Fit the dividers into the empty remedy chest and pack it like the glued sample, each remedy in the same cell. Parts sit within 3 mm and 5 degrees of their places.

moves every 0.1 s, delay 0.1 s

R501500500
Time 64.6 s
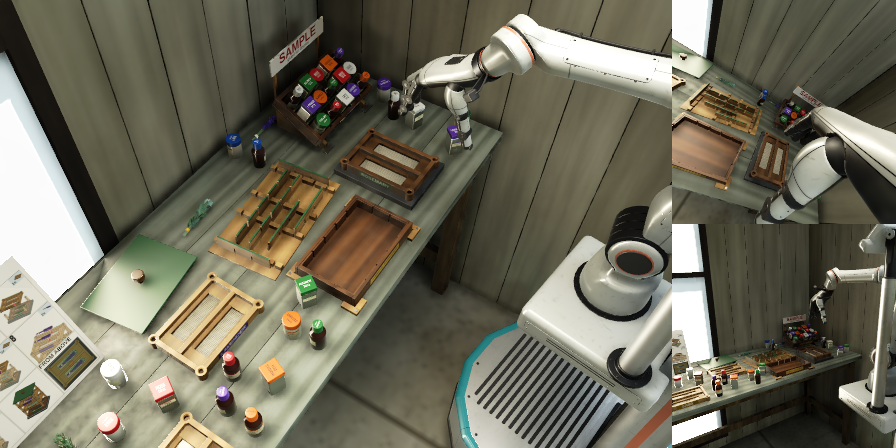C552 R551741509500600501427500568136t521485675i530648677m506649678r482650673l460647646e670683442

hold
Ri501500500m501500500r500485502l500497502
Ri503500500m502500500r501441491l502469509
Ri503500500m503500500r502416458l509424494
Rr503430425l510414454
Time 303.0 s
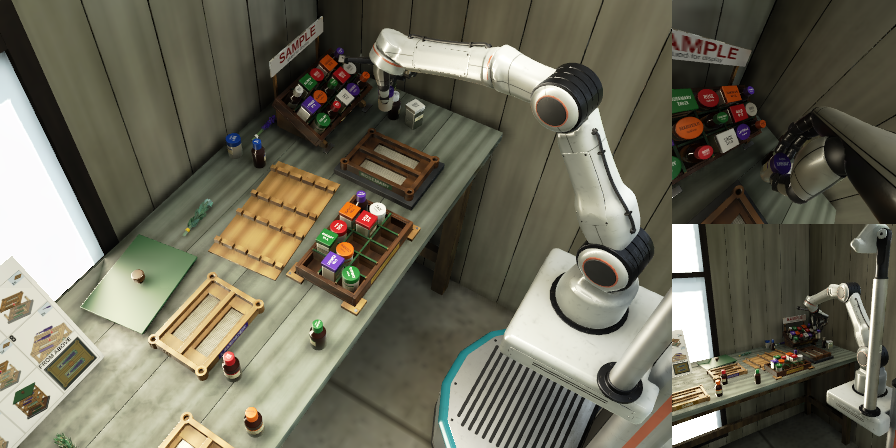C552 R531782583501599511521489597032t521540676i534593678m509593678r486561579l469560572e602696476

R497500443498506499500
R498500443498506499500
R498500443498506499500
R498500444498506499500
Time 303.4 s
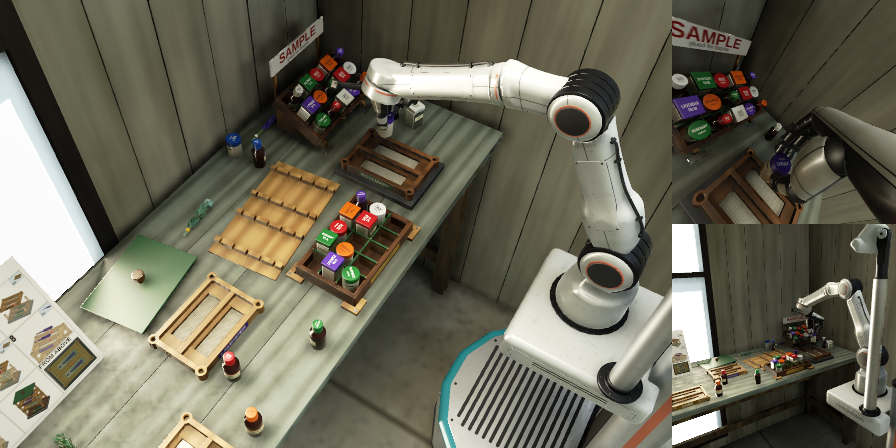C552 R529782558502599511530489595032t521540676i534593678m509593678r486561579l469560572e605691465

R498500444498506499500
R498500444498506499500
R497500444498507499500
R497500443498507499500
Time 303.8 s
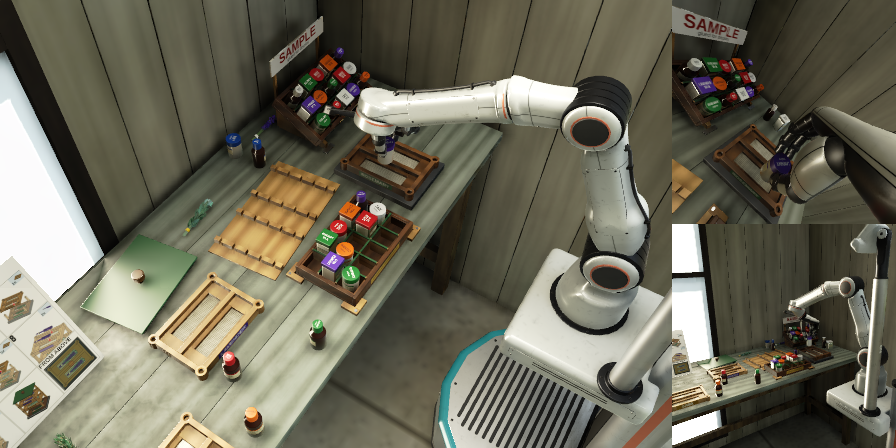C552 R528782533503599511539489591032t521540676i534593678m509593678r486561579l469560572e608688456

R498500445498506499500
R498500444498506499500
R498500444498506499500
R498501446499506499500
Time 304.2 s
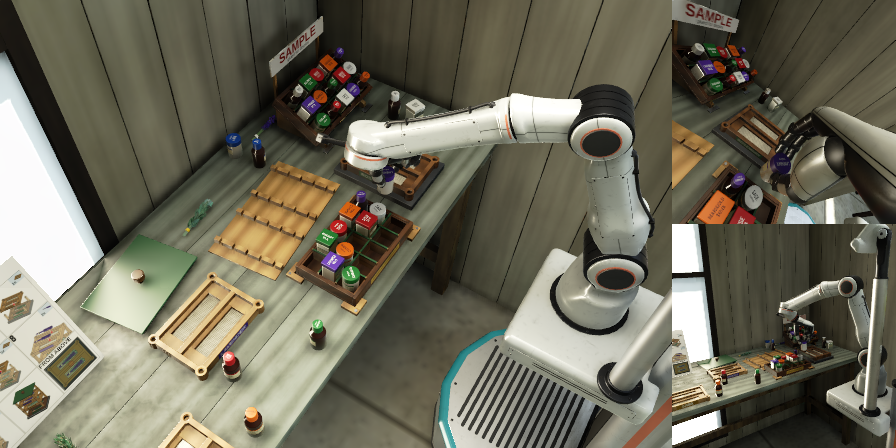C552 R526782509504599511548489587032t521540676i534593678m509593678r486561579l469560572e608687450

R498506450499506500500
R499512458498505500500
R500519472498503499500
R500524486
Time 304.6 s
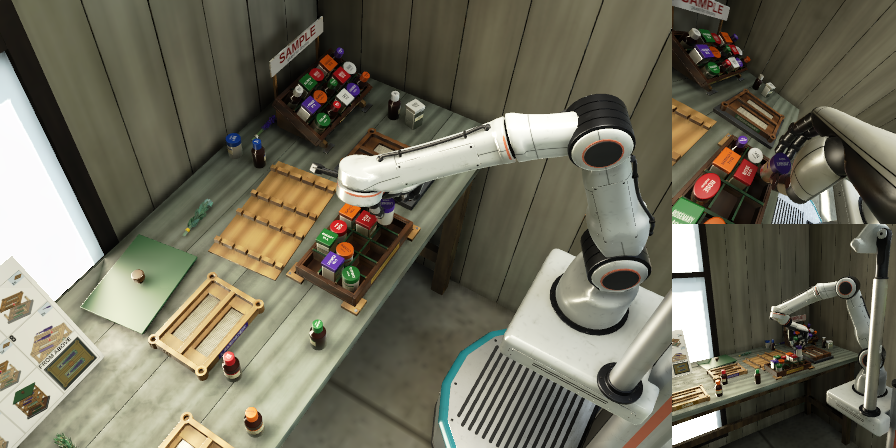C552 R525785489504599511554489583032t521540676i534593678m509593678r486561579l469560572e605687445

R501523495498501500500t502517496i498491498
R502516499
R502506500
R501501500
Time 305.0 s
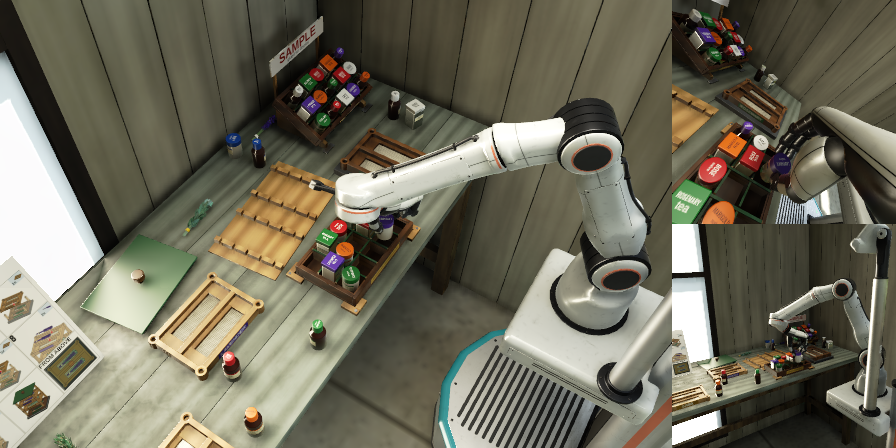C552 R525794486505599509555489583032t521540676i534593678m509593678r486561579l469560572e601689444

hold
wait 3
R502499501
hold
R502499501
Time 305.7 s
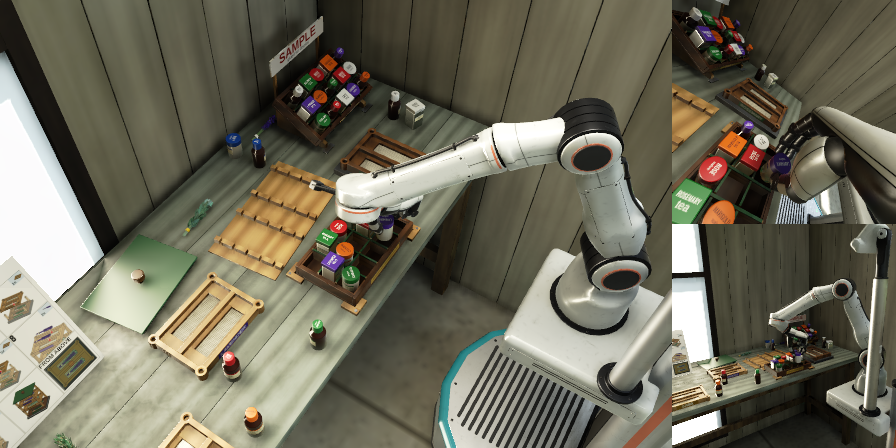C552 R525794487505599509555490583032t521540676i533593678m509593678r486561579l469560572e601689444

hold
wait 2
R501502500
R501507500
R502513500
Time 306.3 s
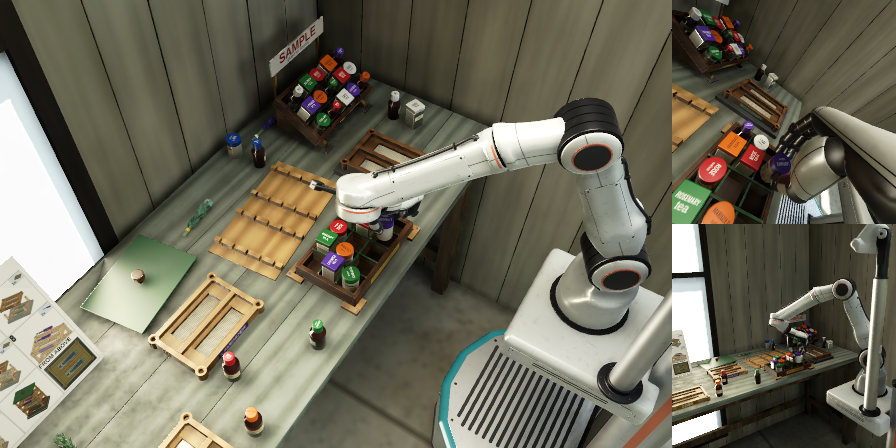C552 R525795487505599509555490583032t521540676i533593678m509593678r486561579l469560572e601689444

R502518501
R501517501501500500500
R501513500
R501509499
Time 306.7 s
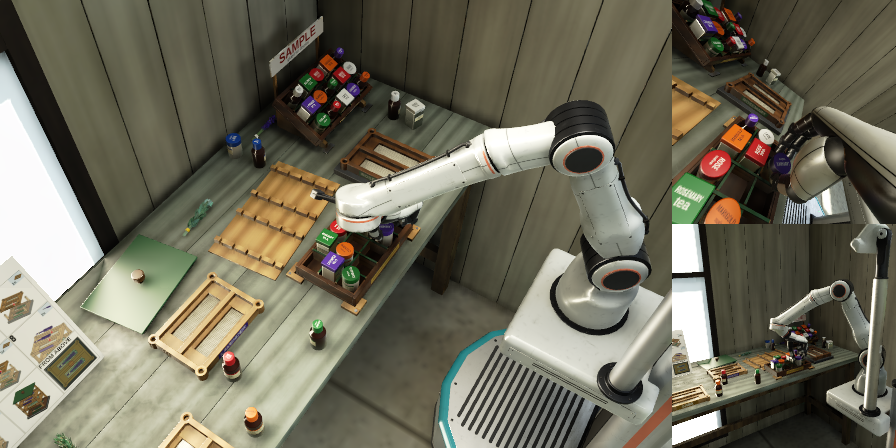C552 R525802487505599510555489583032t521540676i533593678m509593678r486561579l469560572e598691444

R501505500
R502502500
hold
hold
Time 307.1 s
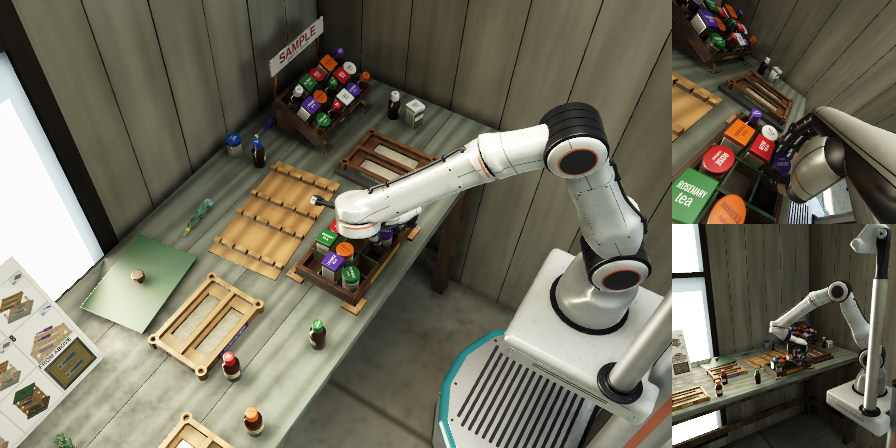C552 R525805487505599510555489583032t521540676i533593678m509593678r486561579l469560572e596692444

hold
R501499501t501509498i499495499m500496499
Rt500499500i500499500m500499500
Ri500501500m500501500
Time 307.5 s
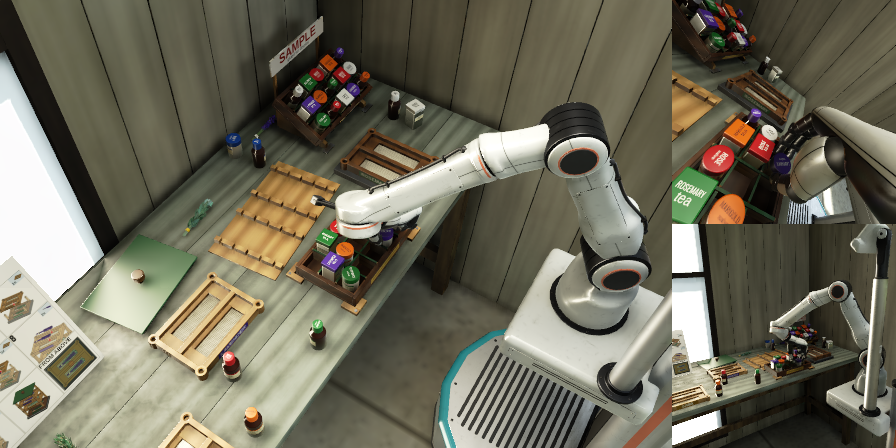C552 R525805487505599510555489583032t521540676i533593678m509593678r486561579l469560572e596691444

Rt500499500i500502500m500502500
Rt500499500i500503500m500503500
Rt500498500i500503500m500503500
Rt500497500
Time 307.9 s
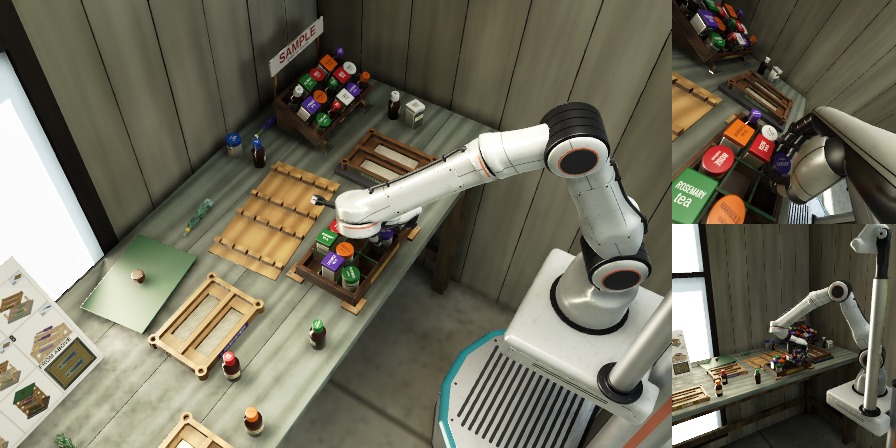C552 R525805487505599510555489583037t521538677i534596678m509596678r486561579l469560572e596691444

Rr500499501l500499501
R501496500t500499500r500498506l501498505
R501489500r500498505l500498504
R501479502r500498509l501498508
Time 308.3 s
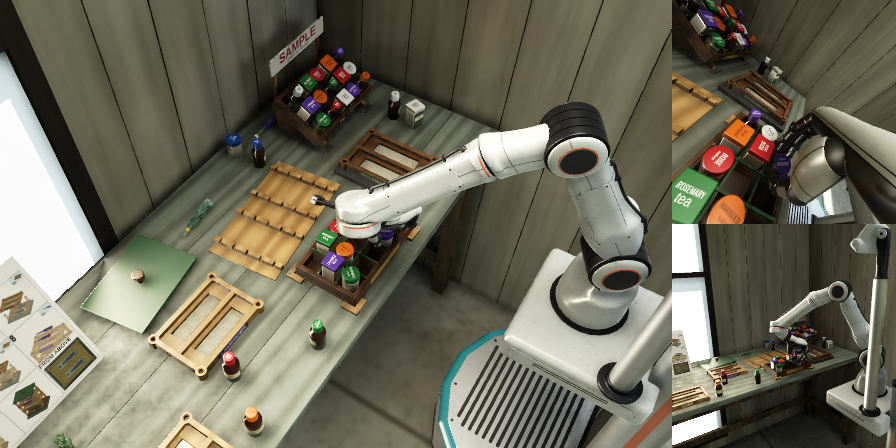C552 R525805487505599510555489583041t521535677i534598678m509598678r486560581l469558574e597691444

R502468506500499501500r500500506l500499505
R504468517499496500500t501505500i500494500m500495500r500499508l501499507
R505477533499493500500r500499505
R506489546499491500500t500505500i500494500m500495500l501499503
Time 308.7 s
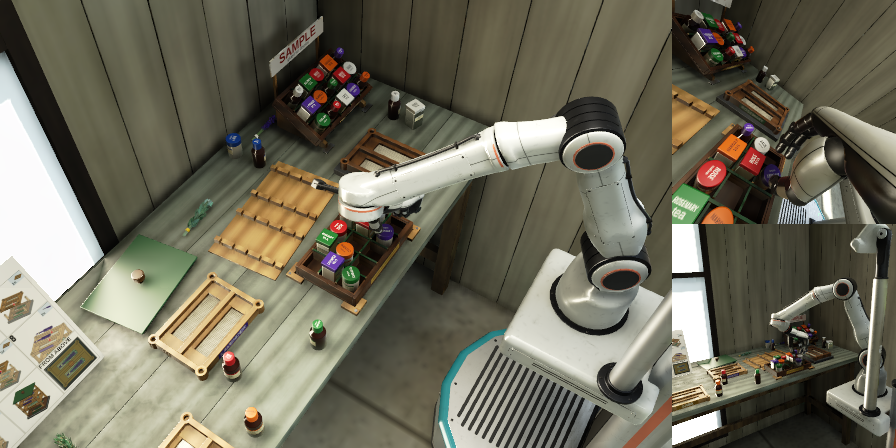C552 R526793490504599509553490584039t521536677i534596678m509597678r486558590l469556582e603688445

R508496552499489501500t500504500m500496500
R508499555500488501500t500504499i500497499m500497499r500500499l501500500
R508499556500488501500t500501500i500499500m500499500r499500500
R508500555500488501500t500501500
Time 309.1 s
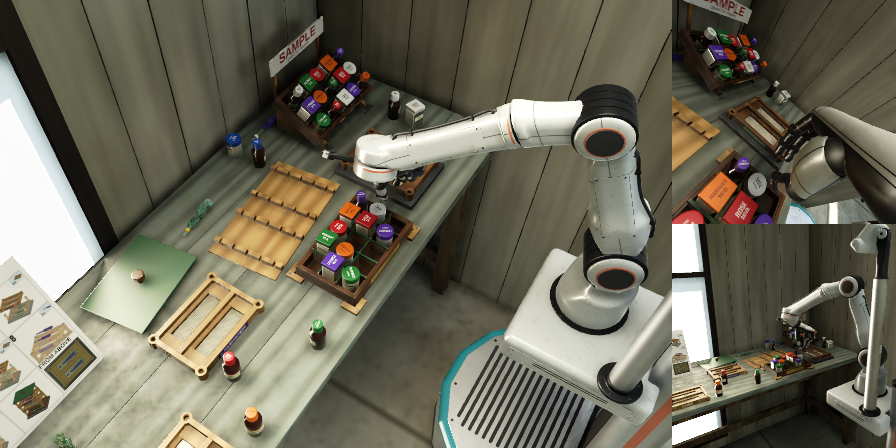C552 R528790512503600507538492592027t521542676i534590678m509590678r486557594l470555585e609686450

R509500555500488501500
R508499556500489501500
R507499556500489502500r501500500
R508499556500488501500
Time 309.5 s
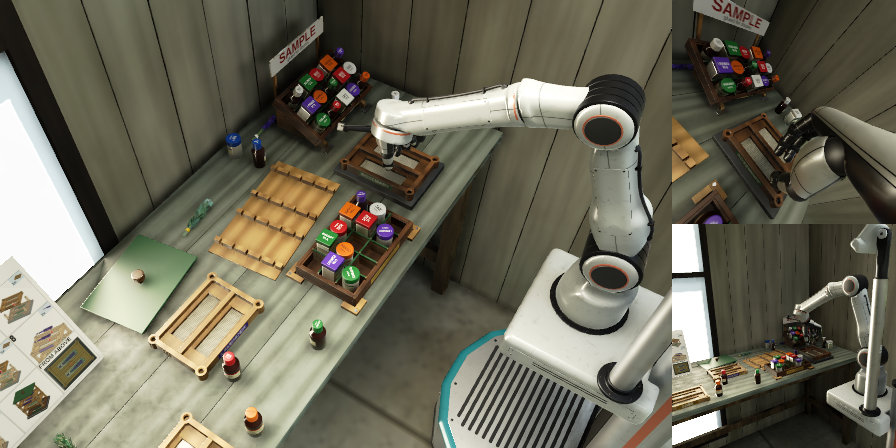C552 R531790537502600505521495598026t522543676i534590678m509591678r485557594l470556584e612686456

R508499556501488501500
R507499556501488501500
R507499556500488501500
R508499556500489502500
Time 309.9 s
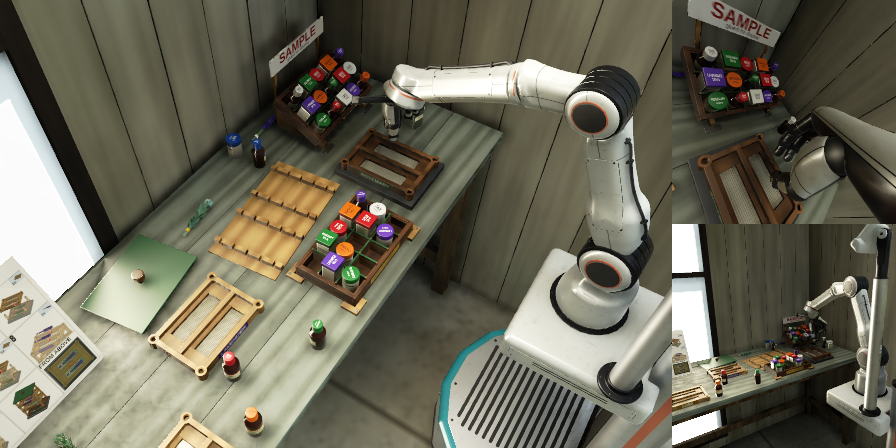C552 R534791561501600503502497600026t522543676i534590678m509591678r486557594l470556584e611688464

R508499556501489502500
R507499555501488501500
R507499553501489501500
R506500549500490501500
